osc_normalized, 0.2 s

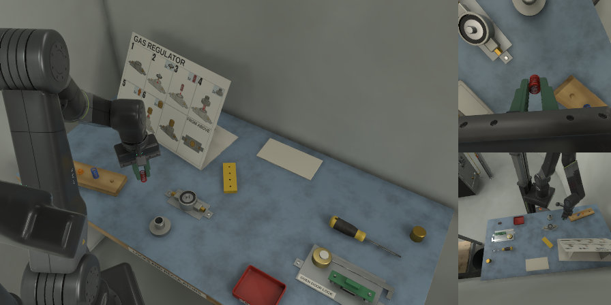R 383 -241 97, 0 1 -100, 0 100 1, 17. Base. Camera -413 -143 1010, 62 -29 -73, -42 -91 0

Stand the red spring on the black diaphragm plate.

[-0.187, -0.215, 0.003, 0.000, 0.000, 0.000, 1.00, 0.000, 0.000, 0.000]
